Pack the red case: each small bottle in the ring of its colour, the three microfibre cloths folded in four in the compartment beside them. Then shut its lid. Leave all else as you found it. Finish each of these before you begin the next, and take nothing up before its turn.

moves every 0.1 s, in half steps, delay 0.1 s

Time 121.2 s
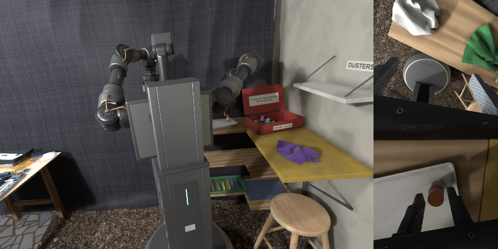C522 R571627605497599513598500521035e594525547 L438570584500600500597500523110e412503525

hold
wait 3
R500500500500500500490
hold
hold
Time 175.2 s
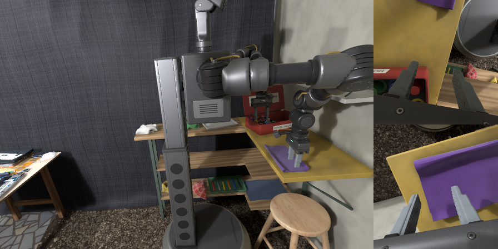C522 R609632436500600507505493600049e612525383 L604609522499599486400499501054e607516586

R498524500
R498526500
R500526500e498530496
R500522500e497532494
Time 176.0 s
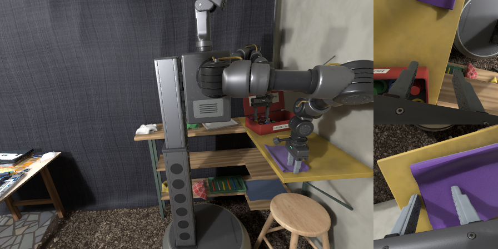C522 R609639436500600507505493600048e611534382 L604609522499599486400499501054e607516586

hold
R500504500500500500496
R500504500502500500491
hold
R500502500502500500486
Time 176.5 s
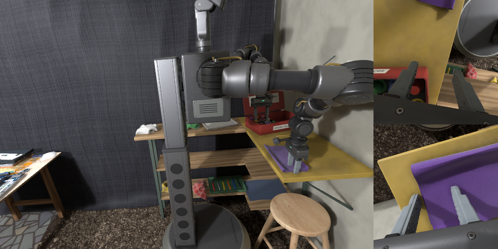C522 R609640436500600506505494600040e611534382 L604609522499599486400499501054e607516586

R500502502502500500500
R500502502504500500494
hold
R500502500504500498494
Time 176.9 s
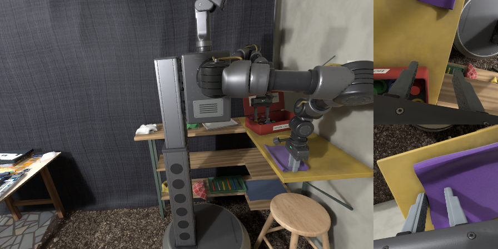C522 R609640436500600508505492600028e611534381 L604609522499599486400499501054e607516586

hold
R500502500502500500494
R500502502502500500500
R500502502504500500494
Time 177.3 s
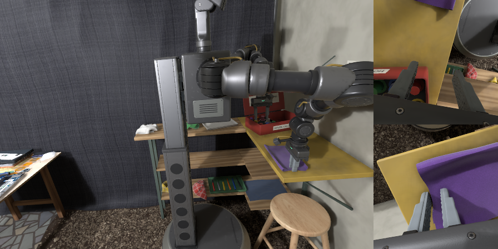C522 R609640436500600509505491599017e611534380 L604609521499599486400499501054e607516586

hold
R498502500504500500496
hold
R500504500504500500500
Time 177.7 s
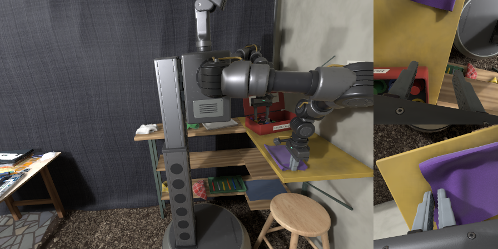C522 R609639436501599512505488599009e610535378 L604609522499599486400499501054e607516586

R500504500504500500500
R500504500504500500500
hold
R500504500504500500500
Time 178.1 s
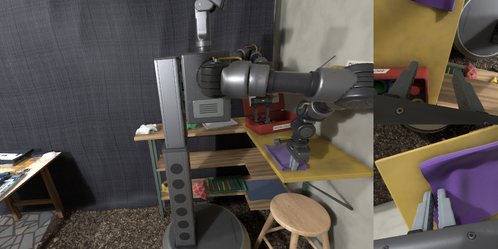C522 R609639436500599515505485599009e609535376 L604609522499599486400499501054e607516586

R500504500504500498500
hold
R498504500502500500500
hold
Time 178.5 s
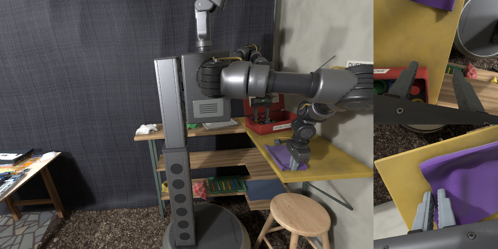C522 R609639436501599517504483598009e608536374 L604609521499599486400499501054e607516586

hold
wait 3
R500500500498500500497
R500498500498500500504
R500494500496500502500
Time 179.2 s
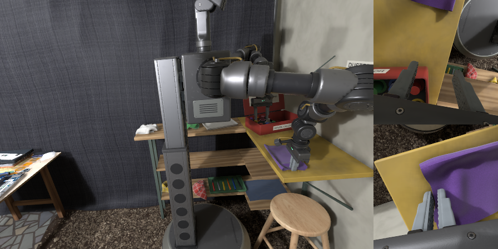C522 R609639436501599517505483598008e608536374 L604609522499599486400499501054e607516586

R498490500494500501515
R500486502494500501500
R500486502494500499513
R500488502492500501500
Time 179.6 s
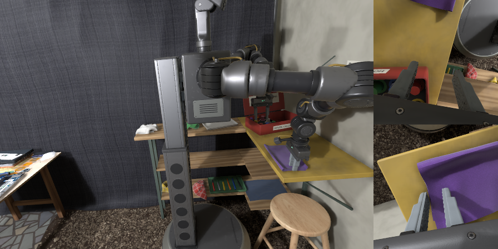C522 R609638436500599514505486599021e609534376 L604609522499599486400499501054e607516586

R500492502488500501513
R500494504488500501500
R500496504488500501507
R500498502488500501500
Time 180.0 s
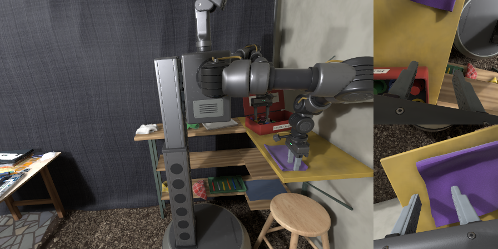C522 R609636437500600507505493600047e612531382 L604609521499599486400499501054e607516586

R500498502
R500498502496500500500
hold
R500500500
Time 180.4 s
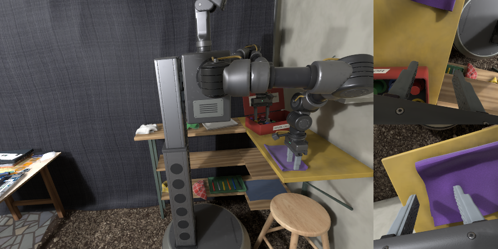C522 R609635437500600501505499600054e613530387 L604609522499599486400499501054e607516586

hold
hold
R500504502
R499506506
R499510510
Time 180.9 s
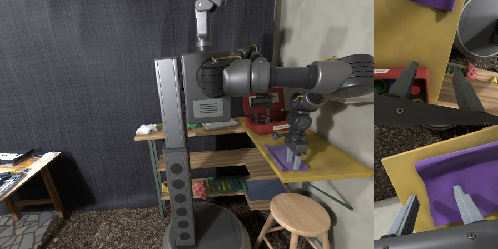C522 R609635437500600501505499600054e613530387 L604609522499599486400499501054e607516586

R499514512
R499516510
R502514504
R502510500
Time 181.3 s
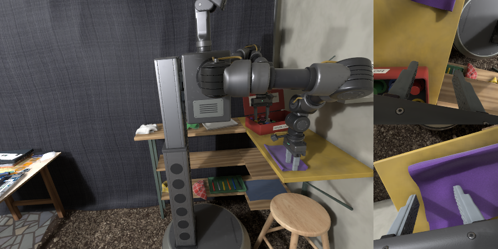C522 R609638439500600501505499600054e613533390 L604609522499599486400499501054e607516586

R500508500
hold
hold
hold
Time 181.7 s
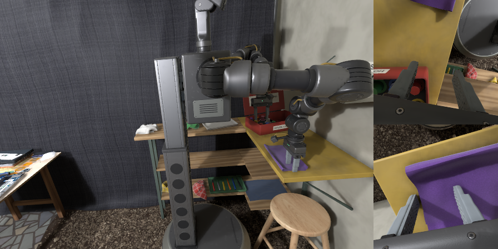C522 R609640440500600501505499600054e613534390 L604609522499599486400499501054e607516586

hold
hold
R498500500500500500495
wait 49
R500502500500500500494
hold
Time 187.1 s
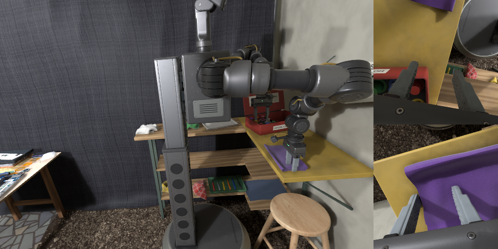C522 R609640440500600501505499600049e613534390 L604609522499599486400499501054e607516586

hold
hold
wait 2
R500500498498500502495
hold
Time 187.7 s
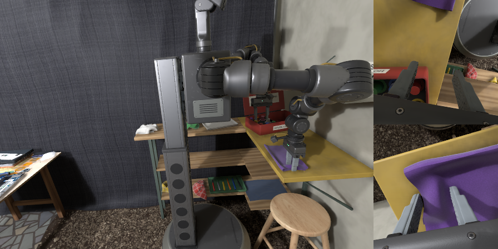C522 R609640440500600502505498600044e613534389 L604609522499599486400499501054e607516586

hold
hold
R500502500500500498495
hold
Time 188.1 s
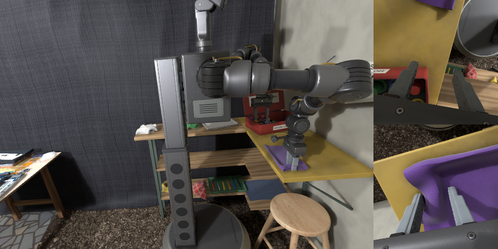C522 R609640440500600501505499600039e613534390 L604609522499599486400499501054e607516586

R500502500500500500500
hold
R500502500500500500495
hold
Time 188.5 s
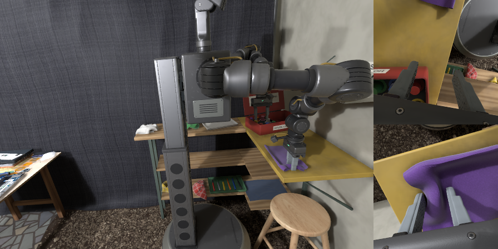C522 R609640440500600501505499600034e613534390 L604609522499599486400499501054e607516586

hold
hold
R500502498500500500495
hold
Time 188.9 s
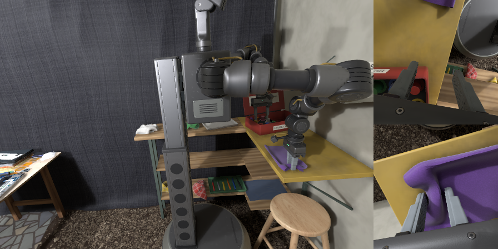C522 R609640440500600501505499600024e613534390 L604609522499599486400499501054e607516586

hold
hold
R500502500498500502495
hold
R500502500500500500500
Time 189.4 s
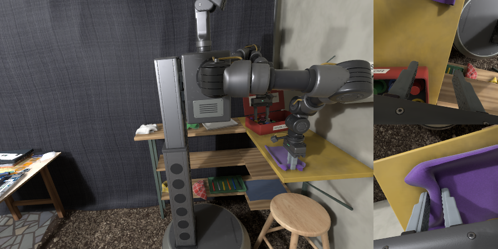C522 R609640440500600501504499600019e613534390 L604609522499599486400499501054e607516586

hold
R498502498500500500495
hold
R500502500
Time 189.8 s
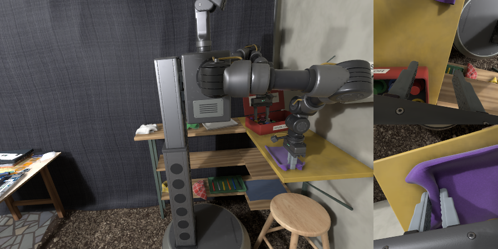C522 R609640440500600501504499600015e613534390 L604609522499599486400499501054e607516586

hold
R500502500500500500495
hold
hold
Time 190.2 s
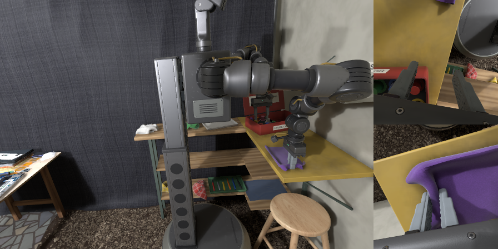C522 R609640440500600501504499600013e613534390 L604609522499599486400499501054e607516586

hold
R500502500500500500493
hold
R500502500500500500496
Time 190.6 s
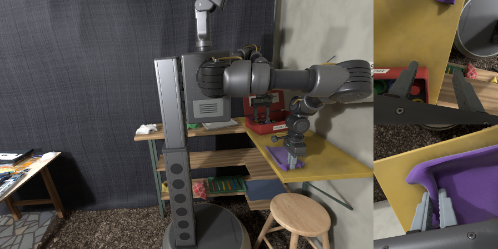C522 R609640440500600501504499600011e613534390 L604609522499599486400499501054e607516586

hold
R500502500500500500494
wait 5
R500494502
R499486506
R501474510e504472515
R501466512498500500500e504470515
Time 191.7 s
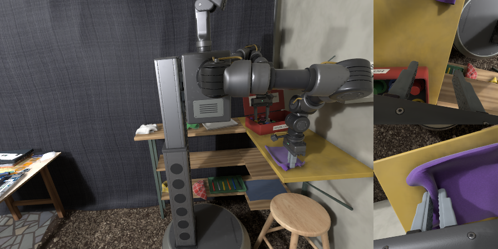C522 R609638440500600501504499600011e613533390 L604609521499599486400499501054e607516586

R500462516e506468519
R500464520
R499472522498500500500
R503474525496500502500
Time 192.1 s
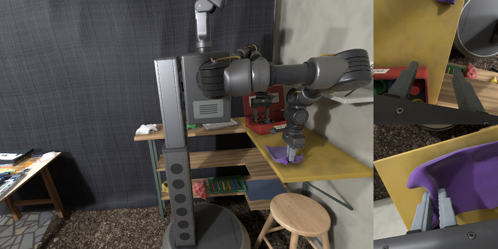C522 R609631444500600500505500600011e614527394 L604609522499599486400499501054e607516586

R503478529494500501500
R502478532494500501500
R500480532494500499500
R502480534494500499500
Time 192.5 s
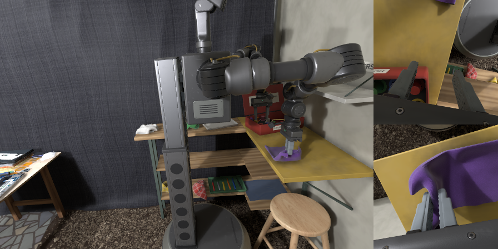C522 R610626450499600496504504600011e615523401 L604609522499599486400499501054e607516586

R502482534
R502482532496500500500
R501484526496500500500
R500488520496500500500
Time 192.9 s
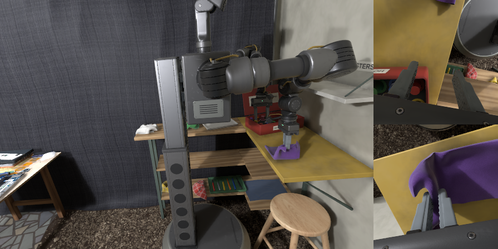C522 R610622456500600493505507600011e615521410 L604609522499599486400499501054e607516586

R501494510
hold
hold
hold
